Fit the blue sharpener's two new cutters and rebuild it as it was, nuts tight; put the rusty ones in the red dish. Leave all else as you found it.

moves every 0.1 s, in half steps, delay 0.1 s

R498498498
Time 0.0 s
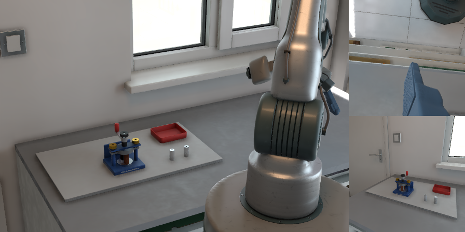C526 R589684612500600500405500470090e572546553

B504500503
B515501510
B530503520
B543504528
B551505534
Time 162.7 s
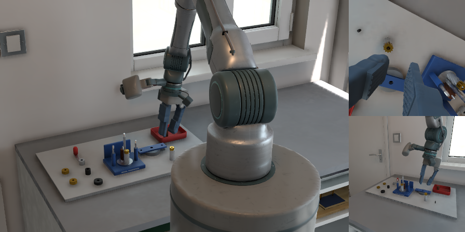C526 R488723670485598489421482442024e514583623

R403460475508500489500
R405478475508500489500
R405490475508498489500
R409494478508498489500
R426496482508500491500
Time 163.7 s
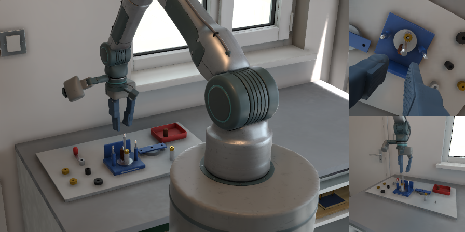C526 R454716662500600500420500440024e489579609

hold
hold
hold
R504498499
hold
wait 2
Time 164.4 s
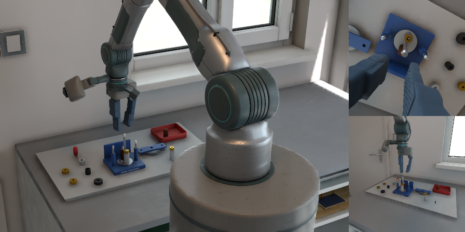C526 R454716662500600499420499440024e489579609

R500522498
R500548500
R500572500
R502580500
R503574496
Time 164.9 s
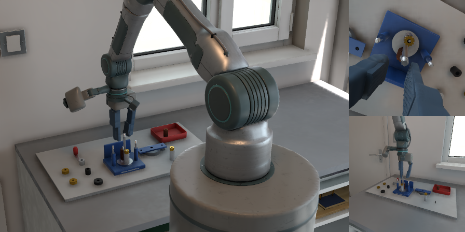C526 R454728662500600499420499440024e487586612

R502558498
R502532500
R506512501
R504500501
hold
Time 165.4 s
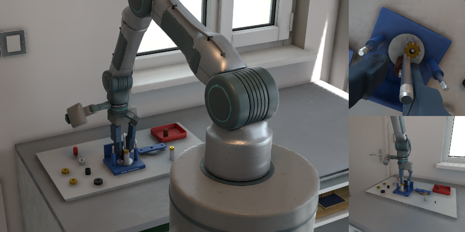C526 R454739662500600499420500440024e485595616

hold
R502496500500500500483
hold
hold
R500498498
hold
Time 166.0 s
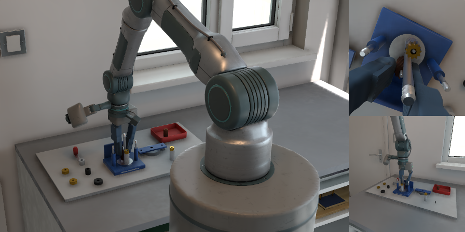C526 R454739663500600499420499440015e485596616

hold
hold
R502476498
R502452498
R502418498
R503398496
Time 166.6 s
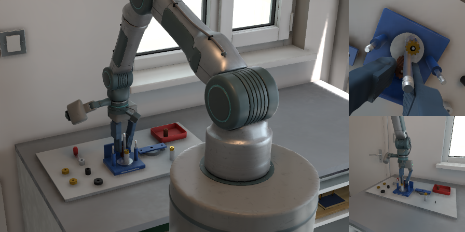C526 R454734663500600500420499440015e486592615

R502388498
R502398498
R502430498
R502462500
R511486516
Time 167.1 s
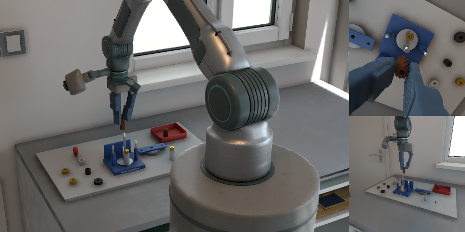C526 R455710662500600500420499440015e491575607

R525494539
R542498565
R555496586
R560498597
R560498599
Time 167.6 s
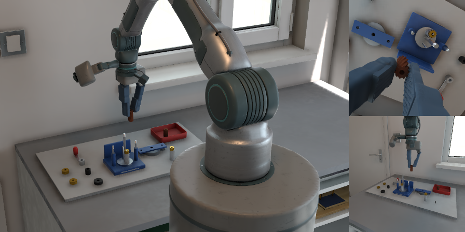C526 R462708675500600499420499440015e496579613

R559498597
R559500597
R559518597
R557544595
R546576576
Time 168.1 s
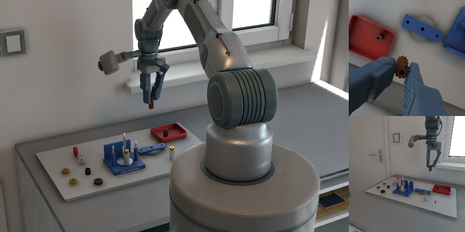C526 R478710702499600498420499440015e506595626

R533596551
R514586523
R503560505
R497526495
R497508495
